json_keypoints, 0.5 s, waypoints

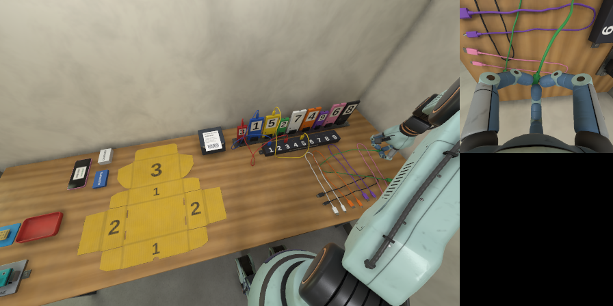R 314 -532 907, 9 -11 -99, 85 -52 13, 9, tips 0 -15 132, 10 9 132, -9 5 129. Base. Camera 43 192 1509, 56 -14 -82, -24 -97 0
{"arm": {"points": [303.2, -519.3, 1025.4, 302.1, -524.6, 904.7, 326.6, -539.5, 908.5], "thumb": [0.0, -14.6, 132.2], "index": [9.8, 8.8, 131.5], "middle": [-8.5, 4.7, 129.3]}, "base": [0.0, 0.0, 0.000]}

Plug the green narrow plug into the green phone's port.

{"arm": {"points": [361.1, -425.6, 1045.0, 386.1, -431.7, 927.4, 405.3, -432.1, 933.2], "thumb": [0.0, -11.5, 130.7], "index": [7.3, 4.0, 128.8], "middle": [-9.4, 5.5, 129.7]}}
